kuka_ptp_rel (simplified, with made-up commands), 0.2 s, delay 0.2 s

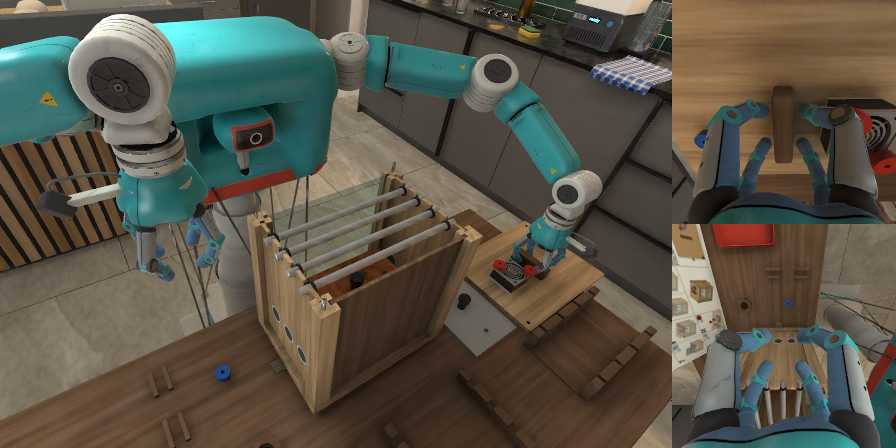R joints 97 60 -62 106 109 -103 -67, 421 -196 317, 0 -1 -100, -73 69 -1, 43, tips 0 -28 123, 28 0 123, 0 28 123, -28 0 123. L joints 72 69 -98 59 -69 62 -44, 512 548 14, 0 -1 -100, 73 -68 0, 47, tips 0 30 123, 30 0 123, 0 -30 123, -30 0 123. Torso joints 377. Base. Camera 769 -221 650, -61 43 -66, 52 85 7

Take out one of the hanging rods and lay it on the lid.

R: GRIP(42.9)
L: PTP_REL {A1 4.62, A2 3.29, A3 0.16, A4 6.50, A5 -1.85, A6 3.13, A7 4.65}
L: GRIP(48.4)
